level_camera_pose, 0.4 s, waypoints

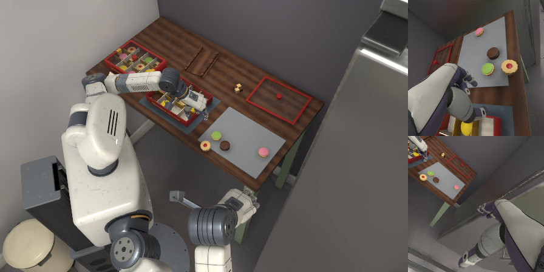R 53 838 312, 0 100 0, 58 0 81, 96, tips 15 -12 123, 21 106 124, 4 106 125, -13 107 122, -28 104 102. L -46 1157 857, -1 100 0, -99 -1 17, 31, tips 15 -15 124, 15 -78 126, 6 -44 74, -10 -39 65, -22 -41 58. Base. Camera 1238, -1 83 55, 100 1 0
R513709328500600500558500581096t500500500i500500500m500500500r500500500l500500500 L488789464499600500401499517031t500500500i500500500m500500500r500500500l500500500 B500500500

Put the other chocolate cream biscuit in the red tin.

R513710328500600500558500581096 L515792442500600500407500536031r500499500l500501501
